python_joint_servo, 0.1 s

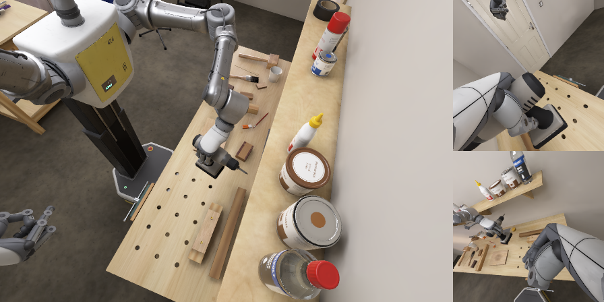R joints 144 55 111 112 51 96 99, 341 -518 522, -15 84 -53, 94 -5 -34, 0, tips 23 48 87, 19 52 135, 6 47 80, -11 43 71. L joints 97 26 -80 85 122 -54 -39, 592 -151 350, 0 0 -100, 31 95 0, 26, tips 14 -23 134, 25 -64 134, 6 -66 135, -12 -58 130. Torso joints 941. Camera 721 -499 1054, -8 49 -87, 93 34 10
right.servo_j([2.515, 0.966, 1.937, 1.951, 0.891, 1.673, 1.727])
right.gripper.move(0.000)
right.move_thumb(0.023, 0.048, 0.087)
right.move_index(0.019, 0.052, 0.135)
right.move_middle(0.006, 0.047, 0.080)
right.move_ring(-0.011, 0.043, 0.071)
left.servo_j([1.685, 0.462, -1.402, 1.485, 2.127, -0.937, -0.689])
left.gripper.move(0.026)
left.move_thumb(0.014, -0.023, 0.134)
left.move_index(0.025, -0.064, 0.134)
left.move_middle(0.006, -0.066, 0.135)
left.move_ring(-0.012, -0.058, 0.130)
torso.move(0.941)

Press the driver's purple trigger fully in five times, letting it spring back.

right.servo_j([2.504, 0.964, 1.950, 1.952, 0.893, 1.680, 1.746])
right.move_thumb(0.023, 0.049, 0.087)
right.move_middle(0.007, 0.047, 0.080)
left.servo_j([1.698, 0.465, -1.398, 1.502, 2.124, -0.935, -0.677])
left.gripper.move(0.010)
left.move_thumb(0.009, -0.062, 0.119)
left.move_index(0.022, -0.044, 0.126)
left.move_middle(0.005, -0.051, 0.128)
left.move_ring(-0.011, -0.055, 0.129)
